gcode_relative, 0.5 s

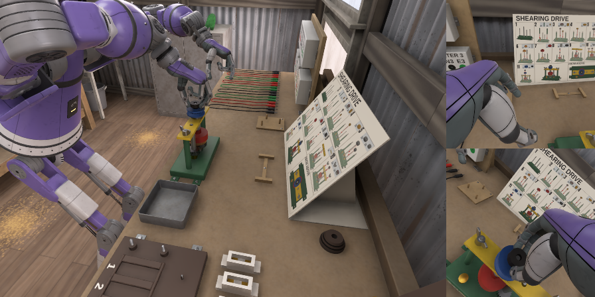R 473 1 197, -1 1 -100, 98 21 -1, 25, tips 14 28 124, 24 68 125, 7 67 125, -10 40 62. L 511 206 211, 10 -56 -82, -98 -17 0, 41, tips 15 -8 124, 15 -85 125, 7 -44 74, -10 -40 66. Base. Camera 694 -679 529, -16 80 -58, 98 19 0

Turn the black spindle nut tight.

T1 G91 G1 X0.1 Y-0.4 Z-0.5 A-0.4 B0.1 C-58.6 S10.1
T1 M100 (thumb) 0.0 -3.0 0.8
T1 M100 (index) 0.1 1.5 0.4
T1 M100 (middle) -0.6 1.8 0.7
T1 M100 (ring) 0.0 0.5 -2.9
